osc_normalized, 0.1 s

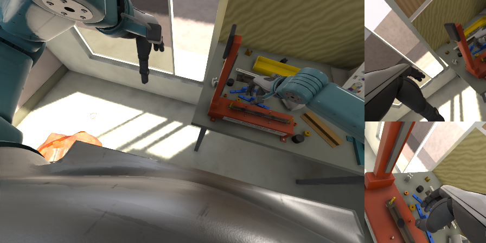R 511 -185 893, 0 0 -100, 96 26 0, 29, tips 15 25 124, 24 71 125, 6 68 125. L 387 158 1107, 0 0 -100, -100 0 0, 96, tips 15 12 123, 21 -106 124, 4 -106 125. Base. Camera 121 14 1360, 42 10 -90, 24 -97 0

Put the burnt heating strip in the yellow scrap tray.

[-0.059, -0.068, -0.016, 0.000, 0.002, -0.130, 0.40, 0.000, 0.000, 0.000, -0.006, -0.014, 0.000, 0.000, 0.000, 0.000, 0.000, 0.000, 0.000, 0.000, 0.000, 0.000, -1.00, 0.000, 0.000, 0.000, 0.000, 0.000, 0.000, 0.000, 0.000, 0.000, 0.000, 0.000, 0.000]
